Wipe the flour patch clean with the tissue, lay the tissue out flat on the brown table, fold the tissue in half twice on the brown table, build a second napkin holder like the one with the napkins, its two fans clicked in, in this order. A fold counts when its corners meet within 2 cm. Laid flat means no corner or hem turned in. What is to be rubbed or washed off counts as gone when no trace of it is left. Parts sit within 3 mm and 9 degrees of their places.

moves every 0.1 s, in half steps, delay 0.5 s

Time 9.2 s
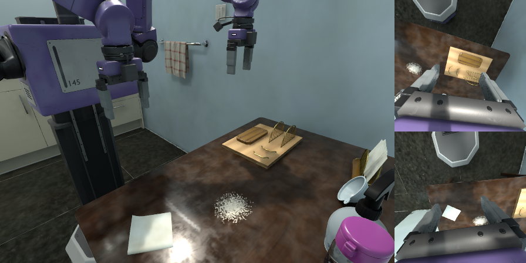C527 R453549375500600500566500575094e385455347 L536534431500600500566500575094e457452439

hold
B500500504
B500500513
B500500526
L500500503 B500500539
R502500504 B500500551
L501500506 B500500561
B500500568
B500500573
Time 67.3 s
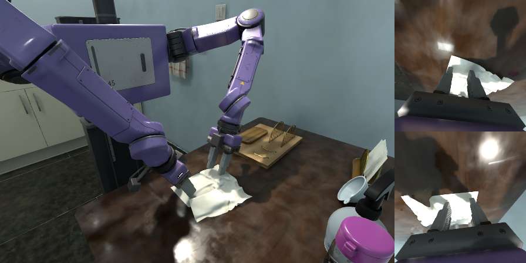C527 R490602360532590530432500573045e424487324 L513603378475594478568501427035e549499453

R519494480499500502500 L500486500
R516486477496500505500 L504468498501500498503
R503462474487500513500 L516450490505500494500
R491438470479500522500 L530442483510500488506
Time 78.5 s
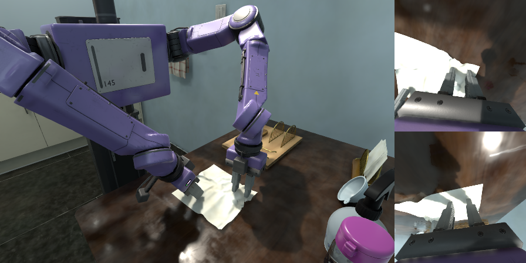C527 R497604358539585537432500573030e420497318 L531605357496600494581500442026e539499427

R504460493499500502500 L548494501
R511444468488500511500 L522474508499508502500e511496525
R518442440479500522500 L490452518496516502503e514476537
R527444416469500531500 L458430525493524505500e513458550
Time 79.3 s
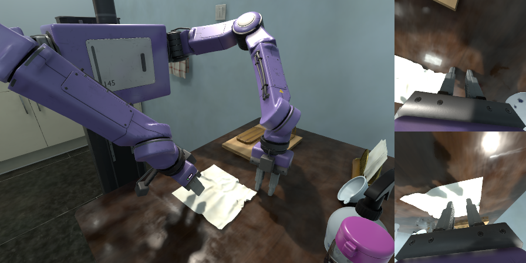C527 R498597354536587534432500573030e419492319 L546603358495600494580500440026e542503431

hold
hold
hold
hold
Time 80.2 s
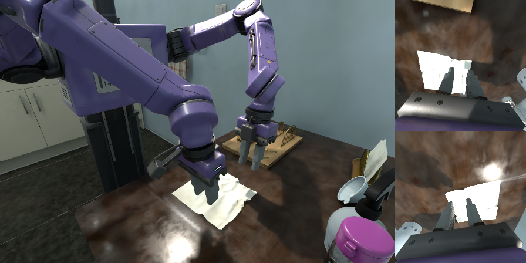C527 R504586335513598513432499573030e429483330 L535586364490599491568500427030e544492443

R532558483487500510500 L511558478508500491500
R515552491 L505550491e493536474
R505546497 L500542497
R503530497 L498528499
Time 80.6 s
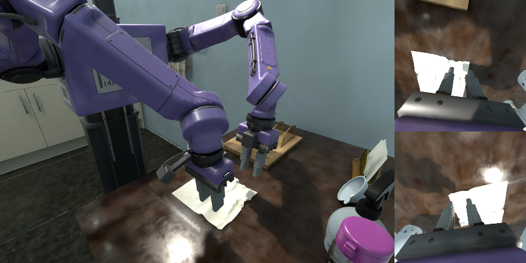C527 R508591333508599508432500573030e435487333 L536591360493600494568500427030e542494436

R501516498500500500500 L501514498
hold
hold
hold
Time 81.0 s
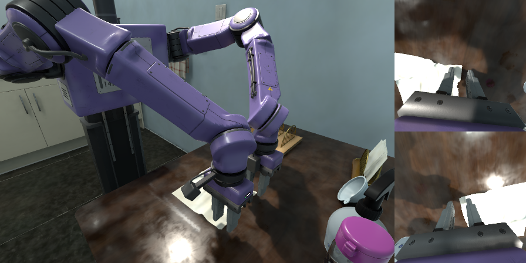C527 R514601329500600500432500573030e445499338 L538602355499600500568501427030e539501426

hold
hold
R500500500
R500502500 L499502502
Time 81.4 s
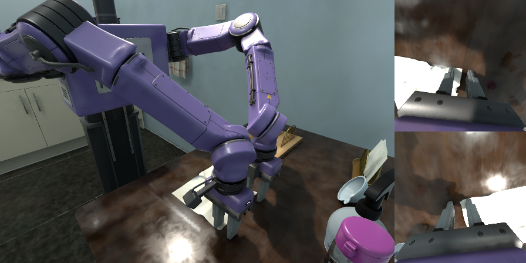C527 R514605328500600500432500573030e446502338 L538605355499600500568500427030e539504425

R499504502
R499504502500500500493 L499502502500500500492
R497504503 L497502503
R496504505500500500492 L496502505500500500493
R494504508 L495502506
R492504506500500500494 L494502508500500500494
R491504508 L492504509
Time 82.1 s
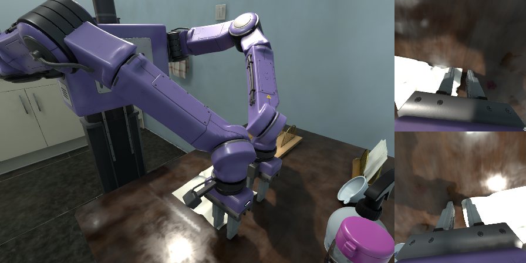C527 R514605328500600500432500573030e446503338 L538605355500600500568500427030e539504425

R491504508500500500495 L491504508500500500495
R491504508 L491504508
R494504508 L494504508
R495504506
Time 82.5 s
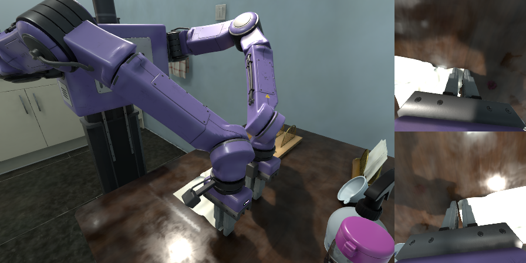C527 R514606329500600500432500573015e446502338 L538605356500600500568500427014e539503425

L497504503
hold
hold
hold
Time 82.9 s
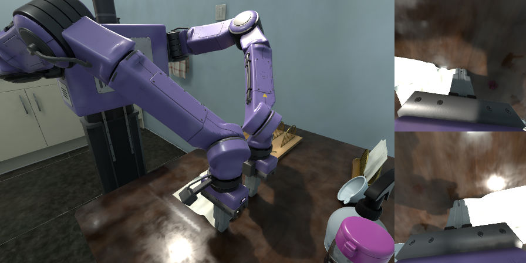C527 R513606330501600500432501573002e446500338 L536605357500600500568500427001e539502426

R499506502e495512488
Re486520476
Re483528468
R497500503e478524467 L499498502
R492480506e481498476 L498482506
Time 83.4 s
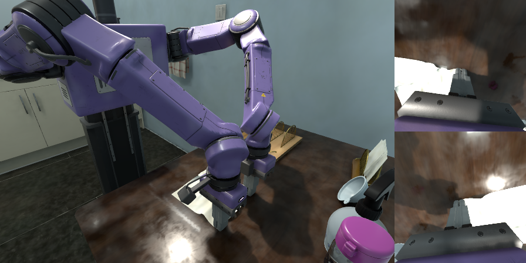C527 R512605331501600500432501573002e445500339 L536605358500600500568500427001e539502426

R486458514502500501500e480470486 L491462514
R476436527e474442491 L480440525
R463426539500500500500 L468430536498500499500
R453424547494500495500 L459428544495500493500
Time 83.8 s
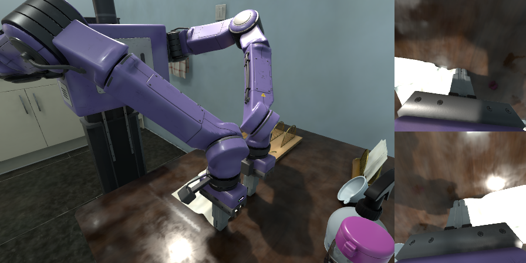C527 R512606331500600500432500573002e444502335 L536605358500600500568500427001e539502426

R451428550486500489500 L455432548489500488500
R447436555478500482500 L452440552480500481500e482416553
R445450558473500476500 L450454555473500476500e472416547
R442472558472500474500e484394595 L449474556472500472500e463422529
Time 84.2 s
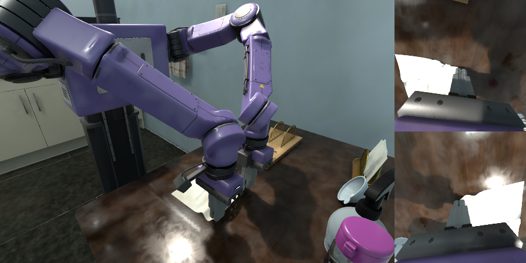C527 R509598334500600500432500573002e440498332 L534599361500600499568500427001e540497429

R447492552473500476500e499418602 L452492552473500476500e458436510
R462502534e503454572 L466500535
hold
hold
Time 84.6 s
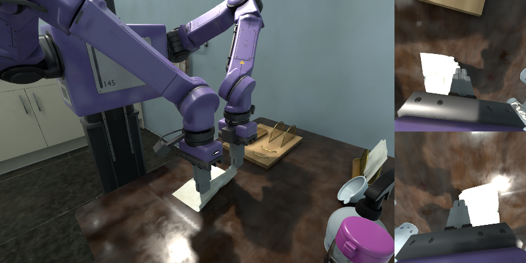C527 R501586343508599491433512573002e433480335 L526587369508599491567488427001e538483437

hold
hold
hold
Re499502494
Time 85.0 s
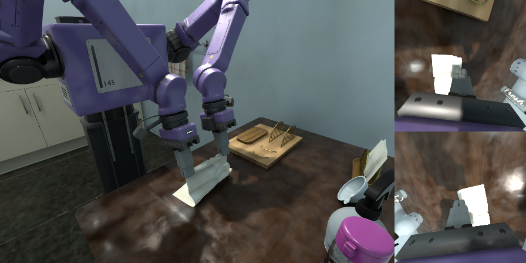C527 R493584351521595477435531570002e432465351 L519585377521595477565469430001e532472441

R500500500e492514465
Re482530434
Re476546410
Re472558405
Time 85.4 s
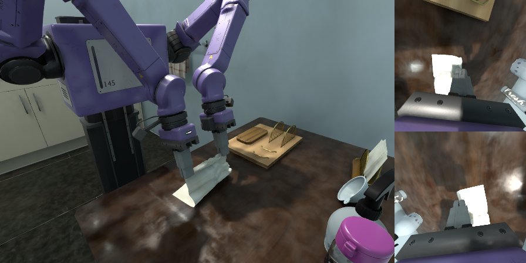C527 R493584351521595477435531570002e432465352 L519585377521595477565469430001e532471441

R500500500e472566407
R497504503497498495500e476560428 L495502506498498496500
R488510511492496491500e490534466 L487506515492496491500
R479520519486492486500e506508499 L476510527486494486500
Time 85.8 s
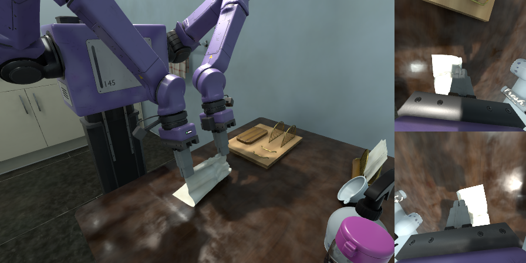C527 R493584351521595477435531570002e431467347 L519585377521595477565469430001e532471441

R473528527481492482500e523496519 L468518533481492482500
R472536528480490481500 L465528536481490479500
R473540527481490479500 L468536533481488479500
R477544522481490479500 L473542527480490481500
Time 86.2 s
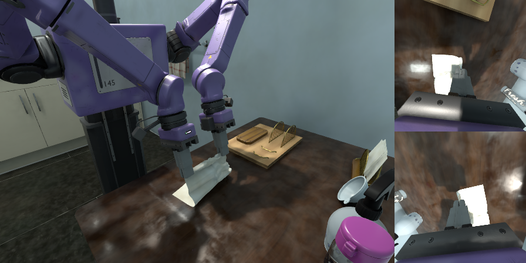C527 R492585351522595477435532569002e426477332 L518586377522595477565468431001e531471441

R480546518482492480500 L475546521480492481500
R486544514482494480500 L480546518481494482500
R491542511486496483500e542554511 L484546513483496483500
R495538506487498484500e533558501 L490540510486498486500
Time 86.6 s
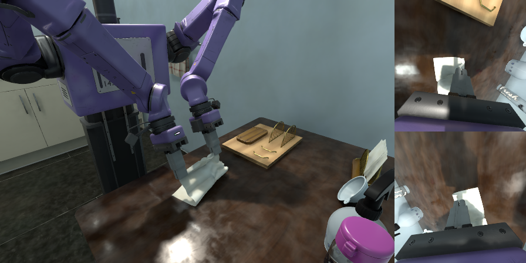C527 R488589356533589468436546562002e429478333 L513589383534589469564454438001e529471436

R497530503490500487500e524552499 L493534505489500488500
R499522502492500491500 L496524502492500491500
hold
R499504502
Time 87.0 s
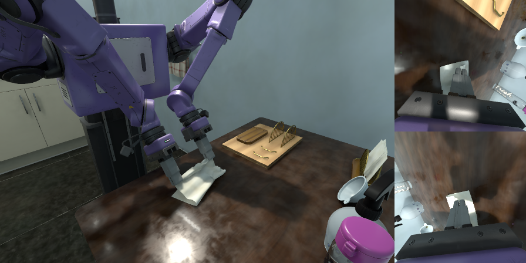C527 R485597359545580460440560553002e437484337 L509597387545580461560440447001e526480423

hold
hold
hold
R503496497501500498513 L503496497500500500513
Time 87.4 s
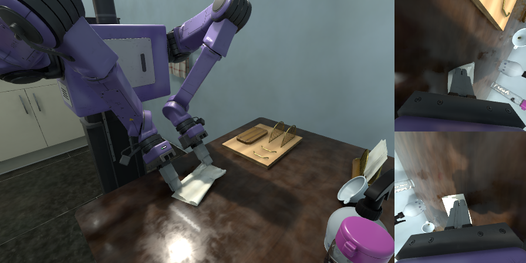C527 R484603359550574456444567549002e442492337 L508603388550574456556433451001e524489414

R505490497 L505490497
R499476502500500500500 L497478503
R491466508503500503500 L491468511502500504500
R496464505514494514500 L493464512509498518500
R509468495530490527505 L502466507517494532505
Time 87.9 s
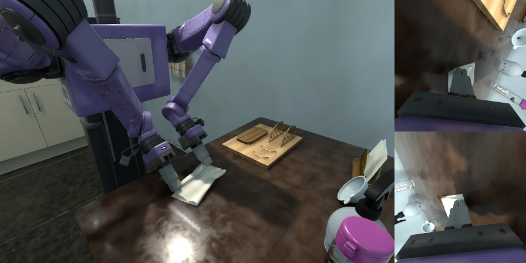C527 R484603359551574456444567549002e442493337 L508603388551574456556433451001e523490413

R527470483543484536500 L514470501524492546500
R533470478551482539503e418452461 L518470497527492556503
R539466478552480538500e432474463 L519468492527492558500e524442613
R541462479552480535500e443516450 L518466491526492557500e515458592
